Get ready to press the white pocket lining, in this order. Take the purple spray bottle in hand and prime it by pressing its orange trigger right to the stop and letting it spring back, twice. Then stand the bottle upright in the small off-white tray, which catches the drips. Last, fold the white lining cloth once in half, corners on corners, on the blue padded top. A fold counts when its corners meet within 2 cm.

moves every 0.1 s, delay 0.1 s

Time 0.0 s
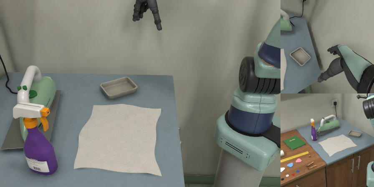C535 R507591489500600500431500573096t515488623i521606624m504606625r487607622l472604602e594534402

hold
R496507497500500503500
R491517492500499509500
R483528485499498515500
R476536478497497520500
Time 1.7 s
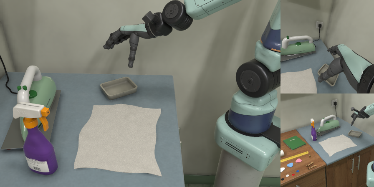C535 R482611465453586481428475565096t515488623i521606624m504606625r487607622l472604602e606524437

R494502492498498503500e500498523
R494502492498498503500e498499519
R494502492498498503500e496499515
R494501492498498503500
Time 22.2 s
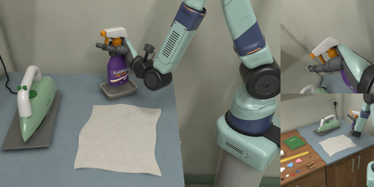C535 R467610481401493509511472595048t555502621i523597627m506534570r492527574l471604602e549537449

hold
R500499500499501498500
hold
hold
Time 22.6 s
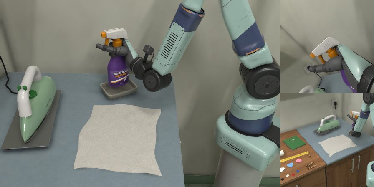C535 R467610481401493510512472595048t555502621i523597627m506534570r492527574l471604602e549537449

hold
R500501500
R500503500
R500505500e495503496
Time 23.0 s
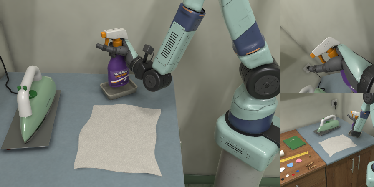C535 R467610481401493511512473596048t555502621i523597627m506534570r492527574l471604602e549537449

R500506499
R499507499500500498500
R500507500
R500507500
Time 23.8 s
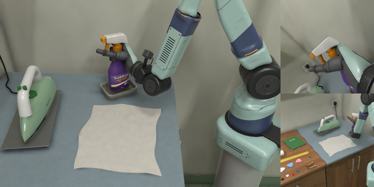C535 R467615481401494511512473596048t555502621i523597627m506534570r492527574l471604602e546539448

R500507500
R500507500
R500507500
R500507500
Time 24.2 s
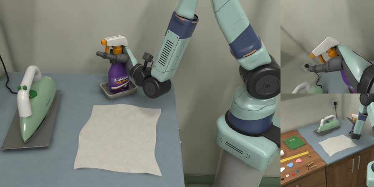C535 R467617481401494511512473596048t555502621i523597627m506534570r492527574l471604602e543541448

R500499500
hold
hold
hold
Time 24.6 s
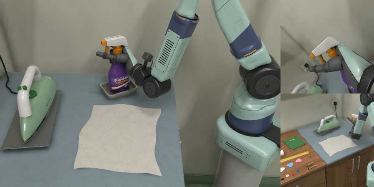C535 R467617481401495511512473596048t555502621i523597627m506534570r492527574l471604602e543541448

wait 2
R500500500500500501500i500499500m500501498r500500497
Ri500499500m500500499r500500499
R500501500t500498500i500502500m500501501r500501501
Rt501496499m500503501r499502501
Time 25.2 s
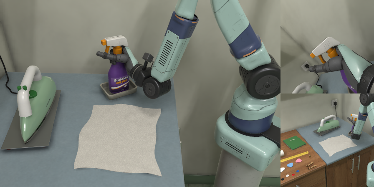C535 R467617481401494511512473596048t555502621i523596627m506533570r492527575l471604602e543541448

R500502500t494494500i500504499m499506510r498507509
R500503500t481491503i499505499m499539545r495540538
Rt475490503i498507498m499577550r493574542
R501503499t473492502i498507498m499571538r498579529
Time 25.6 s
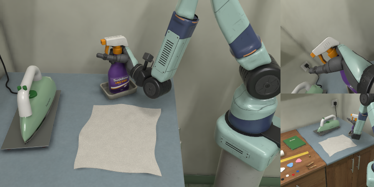C535 R467618481401495510512473596066t544494622i522602626m505548601r489545602l472604602e543541448

R502503499m499537511r499543509
R503503499t489498500i500501500m499507500r501513500
R504502499t491499499m500499500
R506501499m500502500
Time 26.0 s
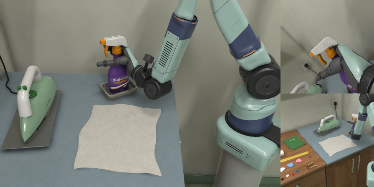C535 R468618481401494511512473596096t523488623i521607624m504604626r487606621l472604602e542541448

R510500499t495500500i500499500
R514500499r501501500
R520500498m500501500
R525500497r500501500
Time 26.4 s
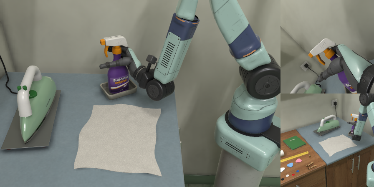C535 R471619481401494511512473596096t516488623i521603625m504606625r487606622l472604602e542541448

R530499497
R533498497
R532497497
R528497497
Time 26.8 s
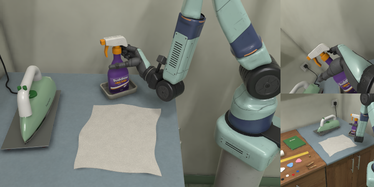C535 R481618480401494511512473596096t516488623i521601626m504606625r487607622l472604602e546539448

R519498498
hold
hold
hold
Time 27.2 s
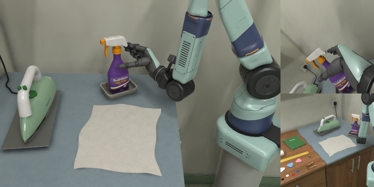C535 R487618479401494511512473596096t516488623i521601626m504606625r487607622l472604602e547538448

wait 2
Rr500498500
Ri501505499m501500500r500479501l501492504
Ri502505499r501447486l503463506
Ri503504499m502500500r503437457l507439487
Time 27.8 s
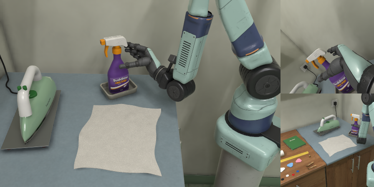C535 R487618479401494511512473596096t516488623i521604625m504606625r487595623l472600605e547538448

Rr503456446l507444458
Rr502484458l504471452
Rl501494471
Rl499502492
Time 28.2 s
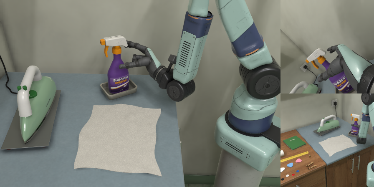C535 R487618479401494511512473596096t516488623i524606624m506606625r490540569l479538565e547538448

R501501499501500499500t499505501i500495501m500494500l500501497
R508506498503503497500t499511501i500488501m500488500
R515513495506505495500t500512501i500486501
R519519486510506491500t500513500i500488500m500488500
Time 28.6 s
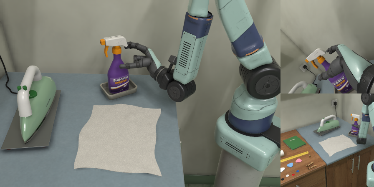C535 R488619479401495512513471595087t515495624i524597626m506598625r490540567l478539560e547538447

R517521475514504488500t500512500i500489500m500488500
R508518463516499486500t500513500i500488500m500488500
R498513454517494486500t500513500i500488500m500488500
R489507449516489487500t500504500i500499500m500499500
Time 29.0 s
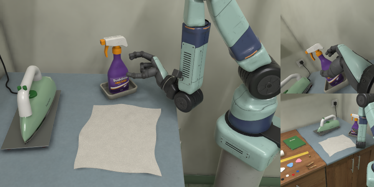C535 R493626469401508514509454588054t515512624i524581626m506582626r490540567l478539560e540543441

R483503447515486487500t501513499i499495500m500494499r500501498l501500498
R481502449514484486500t500502500i500497500m500496500r500501500l501500500
R480502452513484486500t500508499i500493499m500493499r500501499l501500499
R481504456513484485500t499498500i500499500m500498500r500500501l500500501
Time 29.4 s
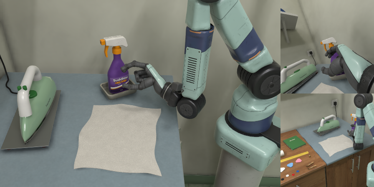C535 R488627454402520502490441580043t515520624i523577626m506577625r490540566l479539559e542542436

R482504459512484485500
R483505462512484485500
R484506464512484485500
R484507466512484484500
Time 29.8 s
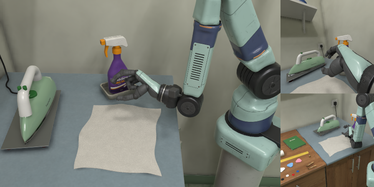C535 R482630438408538488464434566043t515518624i523576626m506576625r490540566l479539560e550537434

R485507467512484484500t500499500
R485507469512485484500
R485508470512485483500
R486508472512485483500
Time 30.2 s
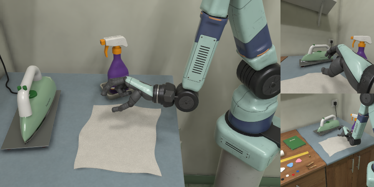C535 R477633427420556480442435549044t515518624i523576626m506576625r490540566l479539560e558533435

R486508473512485483500
R487508474512485484500
R487507474512485485500
R487507474512484485500
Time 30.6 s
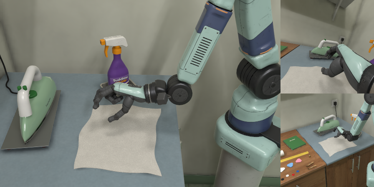C535 R473636419433571476426441532044t515517624i523576626m506576625r490540566l479539560e563530437

R487507474512484485500
R488507475512483485500
R489507476512483486500
R489506477512483486500
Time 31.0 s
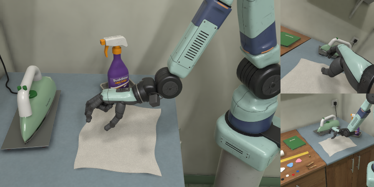C535 R470639411450584476413451510044t515517624i523576626m506576625r490540566l479539560e566529438

R490506477512483487500
R490506477512482487500
R491506478512482487500
R491506479511482487500
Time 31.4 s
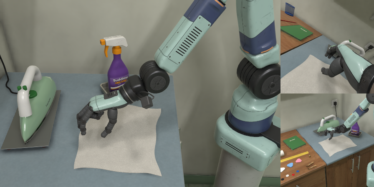C535 R467641404468593480407465486044t515517624i523576626m506576625r490540566l479539560e566529439

R492506480511482488500
R492505480511481488500
R492505480512481489500
R492504481511482489500
